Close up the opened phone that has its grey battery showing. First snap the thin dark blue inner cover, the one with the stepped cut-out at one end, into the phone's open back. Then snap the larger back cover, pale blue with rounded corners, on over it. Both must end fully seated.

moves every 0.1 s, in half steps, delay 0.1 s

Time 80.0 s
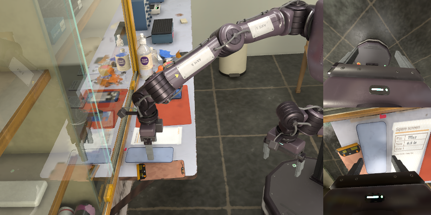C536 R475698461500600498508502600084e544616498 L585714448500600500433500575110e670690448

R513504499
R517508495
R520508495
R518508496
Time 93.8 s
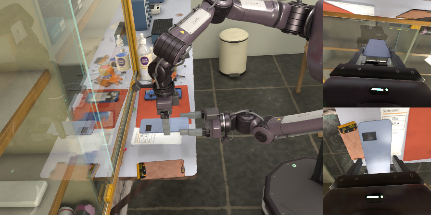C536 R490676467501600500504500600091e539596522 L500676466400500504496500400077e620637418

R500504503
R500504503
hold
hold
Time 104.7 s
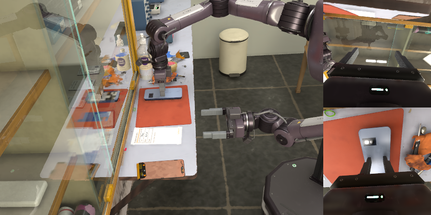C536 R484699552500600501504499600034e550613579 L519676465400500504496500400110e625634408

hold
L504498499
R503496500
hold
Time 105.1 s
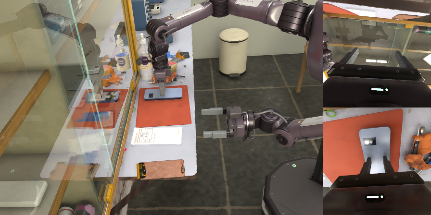C536 R484698552500600501504499600034e550613580 L519675466400500504496500400110e625633408

hold
R501498499
hold
hold
hold
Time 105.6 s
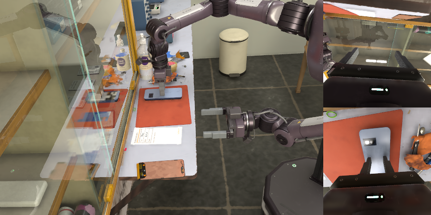C536 R484698552499600501504499600034e550613580 L519675465400500504496500400110e625633408

R506488500500500500540
R508476500500500500540
R511470500500500500540 L504498501
R513468499500500500540e503484503 Le499502501
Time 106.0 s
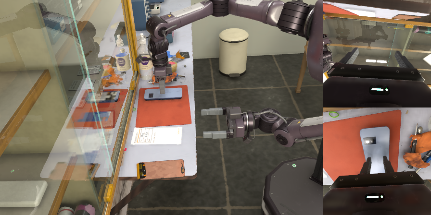C536 R484695552500600501504499600034e551613581 L519675465400500504496500400110e625633408

R513470499500500500540e504476501
R508476500499500501539e503478497
Re497488494
hold
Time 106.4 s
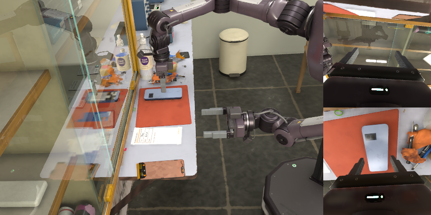C536 R486690552499600500504500600085e552611582 L519676466400500504496500400110e625633408

hold
R503498500500500500500
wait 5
R506498500
hold
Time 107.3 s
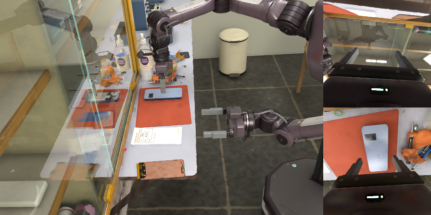C536 R486690552499600500504500600090e552610582 L519675466400500504496500400110e625633408

hold
R503498500
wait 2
R503488500e494488494 L503490500e499492501
R503472500e494472494 L503474500e499476501
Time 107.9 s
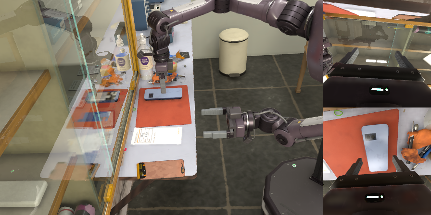C536 R486690552500600500504500600090e552610582 L519675466400500504496500400110e625633408

R506458500e496460496 L503458500e500464500
R506448500e497454494 L503448500e501458499
R504452501e497456494 L503452500e500460500
R503458500e496456493 L503460500e500464500
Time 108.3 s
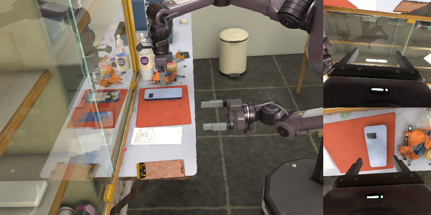C536 R486681552499600500504500600090e552604582 L519666466400500504496500400110e625625407

R504464501e494460494 L503466500e500468503
R503460500e494458494 L503462500e500466503
R504462501e494456494 L504462499e500464503
R506472500e496458493 L504472499e497470506
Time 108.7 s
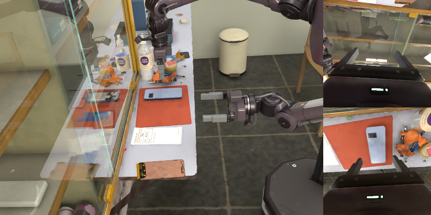C536 R486673552499600500504500600090e552595582 L519658466400500504496500400110e625617407

L503488500
R503496500
hold
hold
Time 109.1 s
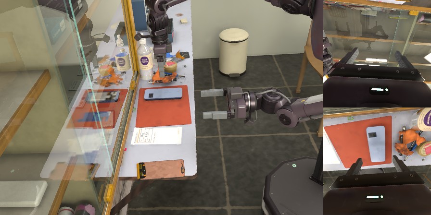C536 R486671552500600500504500600090e552591582 L519656466400500504496500400110e624613408

hold
hold
hold
hold
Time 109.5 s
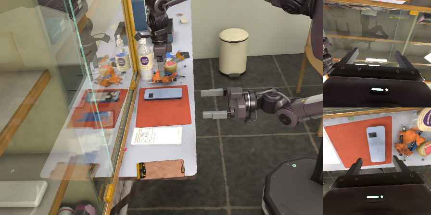C536 R486671552499600500504500600090e552591582 L519656466400500504496500400110e624613408

hold
hold
hold
hold
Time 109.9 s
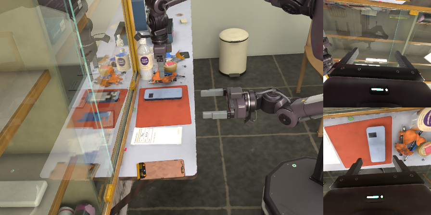C536 R486671552499600500504500600090e552591582 L519656466400500504496500400110e624613408

done
